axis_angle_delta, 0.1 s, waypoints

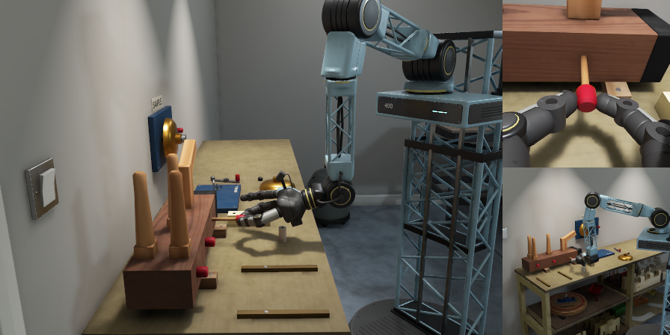R 751 -32 940, 78 -54 -31, -57 -82 0, 17, tips 0 -21 175, 30 100 174, 0 19 177, -30 95 176. Camera 1332 1042 1411, -47 -84 -25, -87 50 -2

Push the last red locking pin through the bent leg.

position: 5.2 -3.2 0.0; rotation: 0.06 -0.12 0.99 1.0; gripper: 0.2; thumb: 0.0 2.4 -1.1; index: 0.0 0.0 0.0; middle: 0.0 -3.8 -2.0; ring: 0.0 0.0 0.0
